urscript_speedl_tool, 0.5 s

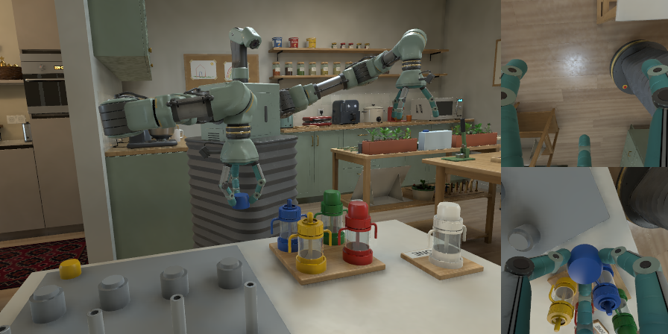R -33 214 800, -1 100 0, 69 0 73, 38, tips 0 -27 146, 24 14 146, -22 14 146. L 556 37 1176, 0 100 0, -73 0 -68, 142, tips 0 82 147, 71 -41 147, -71 -41 147. Base. Camera 373, -1 17 99, 100 4 0

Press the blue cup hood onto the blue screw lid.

speedl(in_tool([-0.119, 0.142, -0.029, 0.00, -0.01, -0.34]), a=5) # right
rq_move(212) # right
set_thumb([0.000, 0.000, 0.000]) # right
set_index([0.000, 0.000, 0.000]) # right
set_middle([0.000, 0.000, 0.000]) # right
speedl(in_tool([0.000, -0.001, 0.000, 0.00, 0.00, 0.00]), a=5) # left
rq_move(0) # left
set_thumb([0.000, 0.000, 0.000]) # left
set_index([0.000, 0.000, 0.000]) # left
set_middle([0.000, 0.000, 0.000]) # left
set_base([0.000, 0.000, 0.000])
